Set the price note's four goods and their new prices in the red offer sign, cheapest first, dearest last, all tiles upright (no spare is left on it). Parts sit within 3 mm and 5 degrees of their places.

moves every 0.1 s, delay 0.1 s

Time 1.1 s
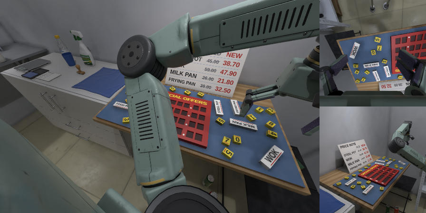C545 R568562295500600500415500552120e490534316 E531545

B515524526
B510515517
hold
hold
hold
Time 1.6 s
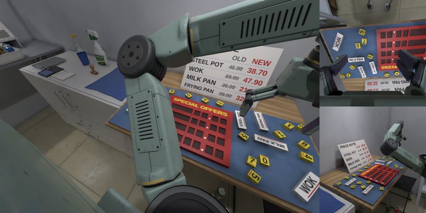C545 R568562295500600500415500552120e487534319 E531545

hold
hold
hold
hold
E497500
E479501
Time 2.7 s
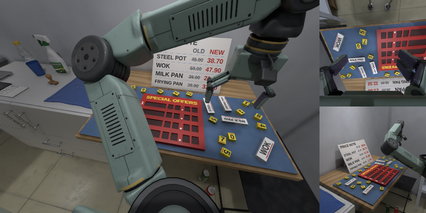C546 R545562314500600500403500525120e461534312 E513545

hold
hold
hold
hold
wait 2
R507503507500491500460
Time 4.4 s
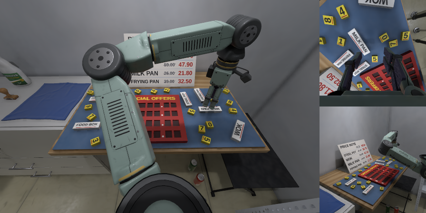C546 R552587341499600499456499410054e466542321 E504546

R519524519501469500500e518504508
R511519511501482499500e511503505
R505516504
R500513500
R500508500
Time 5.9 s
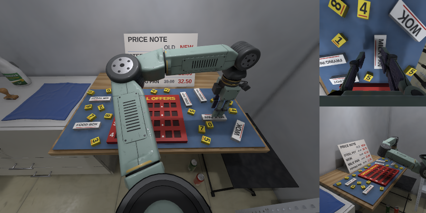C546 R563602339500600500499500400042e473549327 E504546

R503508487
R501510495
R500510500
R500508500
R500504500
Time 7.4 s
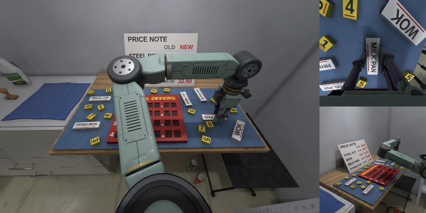C546 R563607335500600500499500400031e473551328 E504546

R500489500
R498479501500498500500
R490473502500486500500
R479473504500473500500
R465477507500461500500e470492485
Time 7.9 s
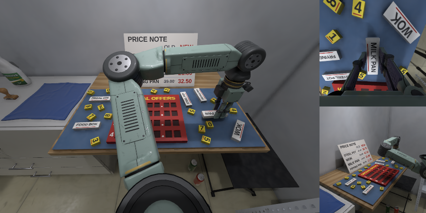C546 R561599336500600500511500401031e472547326 E504546

R453483509499455500500e461500483
R448491510499454500500e457498477
R446496511499453501500e458491471
R446499510500453501500e459501473
R446500510500453500500e461507474
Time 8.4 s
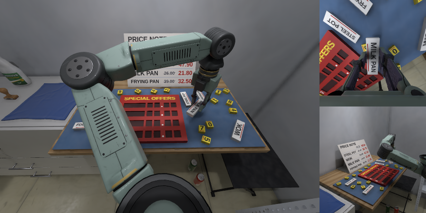C546 R534593342501600500583500445031e449544313 E504546

R446500510500453500500e464502470
R446500511499452501500
R448500510499454501500
R447500511500454501500e474500469
R447499510500454500500e476508473
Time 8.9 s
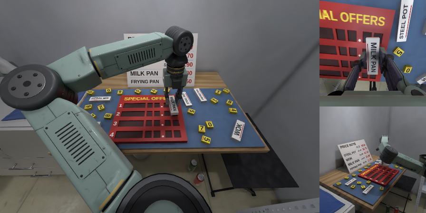C546 R506593347500600500597500525031e432544297 E504546

R447500510500453500500e479504472
R447501510500454501500e484495470
R447500511500454501500e488491471
R447501510500454500500e487504478
R449502510500455500500e488509483
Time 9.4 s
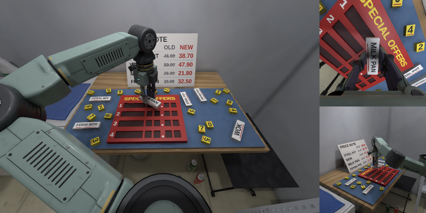C546 R482593353500600500553500585031e425544285 E504546

R456505509500460501500e491505485
R464507507500467501500
R480511503500482501500
R492514502500493500500
R500513500
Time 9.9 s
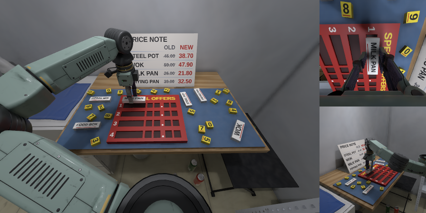C546 R464597356500600500501500600031e420546278 E504546

R501508500
hold
R500501500
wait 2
R499500498
R498501497
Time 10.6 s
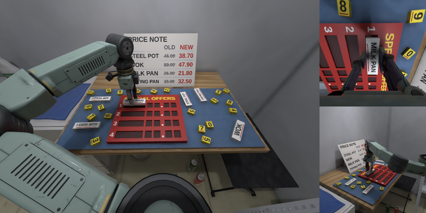C546 R464600356500600500501500600031e419548278 E504546

R498504498500499500500
R499508499
R500510500
R500508500
R500506500
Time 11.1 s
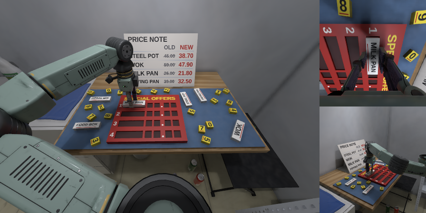C546 R464603355500600500500500600031e419549277 E504546

R500504500
hold
hold
R500501500500500500511
hold
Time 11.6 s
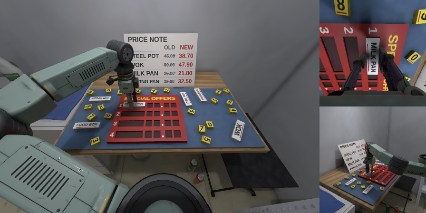C546 R463604355500600500500500600031e418549277 E504546

hold
hold
R500498500
R500492500
R501485501500502500500
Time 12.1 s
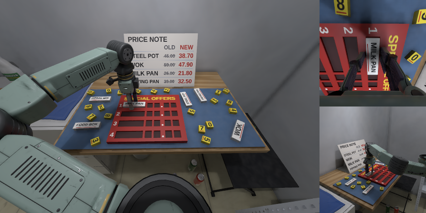C546 R464605355500600500500500600043e418549277 E504546

R509479506500515500500
R519477514500530500500
R531481522500541500500
R538487527500546500500
R542493531500550500500
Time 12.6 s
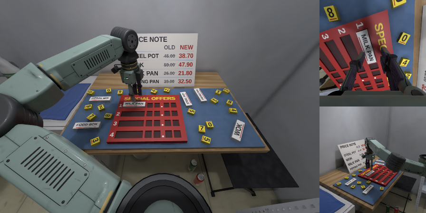C546 R473594362500600500543500590043e425548289 E504546

R543497532501550500500
R544499532501550500500
R544501531501550500500
R543503531501550500500
R542505530501549500500
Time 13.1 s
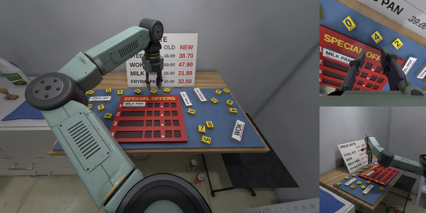C546 R493593376500600499595500532043e438552307 E504546

R536509526501542500500
R528512520501535500500
R515515512501521500500
R505516504e501511504
R499513501e496510500
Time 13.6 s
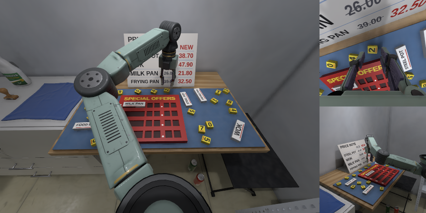C546 R509599387500600499594500465043e452558321 E504546

R499508500
R500504500
hold
hold
R500506500
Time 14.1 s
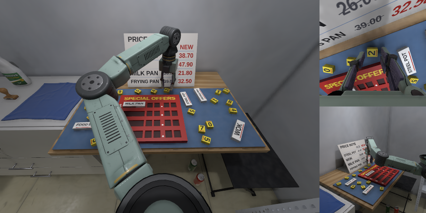C546 R509601387500600500594500465043e451559321 E504546

R500511501500501500500
R500515501
R500513501
R500508500
hold
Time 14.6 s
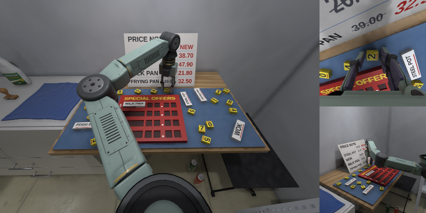C546 R509607388500600500593500464043e450562321 E504546

hold
hold
R500500500500500500460
R500500500500500500460
R500500500500500500460
hold
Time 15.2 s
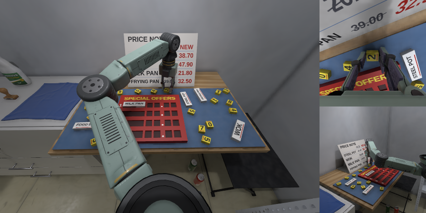C546 R509607388500600500593500464033e450562321 E504546

hold
hold
R500494500
R500484500
R496474494500508500500
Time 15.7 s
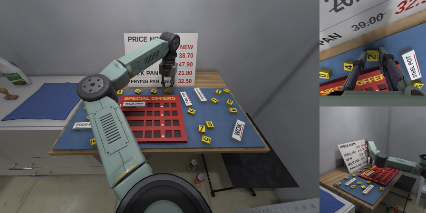C546 R509606388500600500593500464031e450562321 E504546

R489469485501522500500e489480487
R480472472500536500500e477479477
R472480460500544500500
R466489452499549500500e460492461
R464497448499550500500e458498456
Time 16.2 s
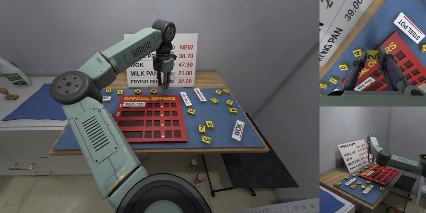C546 R498593372501600501555501417031e437554308 E504546

R467502452499546501500e464503459
R472507459499540501500e471500461
R482510473498528500500e481499472
R491514486498514500500
R498515496
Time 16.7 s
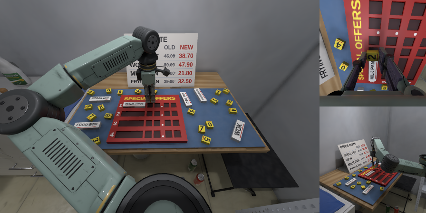C546 R486596355500600500501500400031e425553293 E504546

R500512500
R500506501
hold
hold
hold
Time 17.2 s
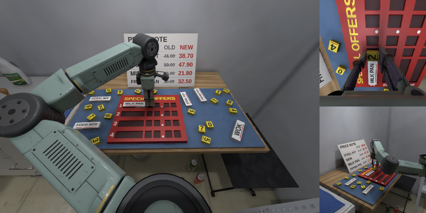C546 R486600355500600499500499400031e424556292 E504546

R501504500
R501508500500499500500
R500510500
R500509500
R500507501
R500504501
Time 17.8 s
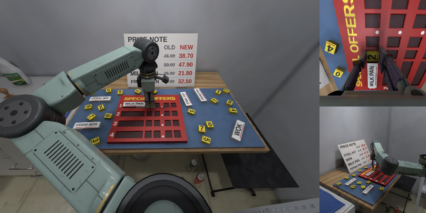C546 R486603355500600499501499400031e423557292 E504546

R500503500
hold
hold
hold
R500501500500500500511
hold
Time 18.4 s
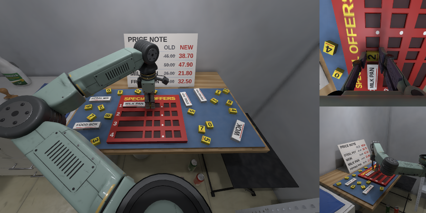C546 R486605355500600499501499400031e423558292 E504546

hold
hold
hold
hold
R500496500
R500489500
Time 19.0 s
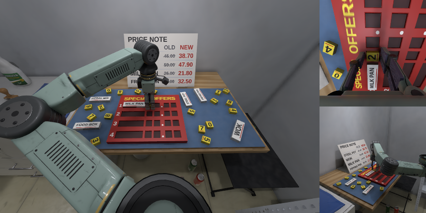C546 R486605355500600500501500400043e423558292 E504546

R508481501500498500500
R522475503500494500500
R540475505500490500500
R555482506500488500500
R565491507500487500500
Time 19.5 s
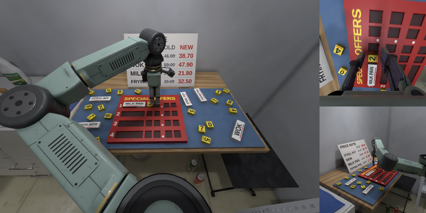C546 R497594356500600500510500401043e432549300 E504546

R567497507500486500500
R568499507501486500500
R567500507501486500500
R568500507500487499500e549504535
R567500508500487499500e552509534
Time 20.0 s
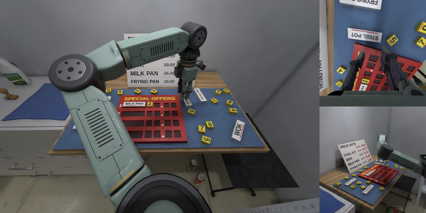C546 R531593360499600500534500406043e456544318 E504546

R567502508500486499500
R568503507501486500500
R561506506501488499500
R552511506501489499500
R534515505501492499500
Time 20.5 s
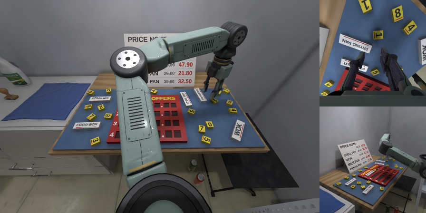C546 R564594362500600499555499416043e484545328 E504546

R515517502
R502515501
R498511501
R499506501
R500502500
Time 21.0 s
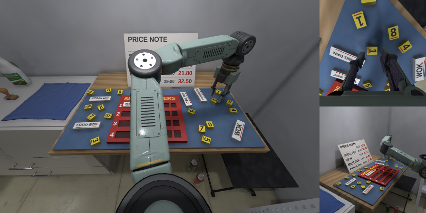C546 R571601363500600500559500419043e487548330 E504546

hold
hold
hold
R500506501
R500512501500501500500
R500515501
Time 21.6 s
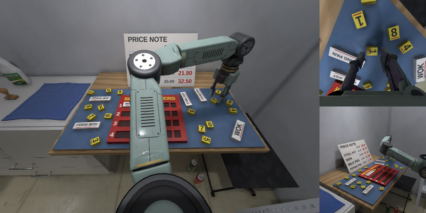C546 R571603363500600500559500419043e487549330 E504546

R500513501
R500508500
hold
hold
hold
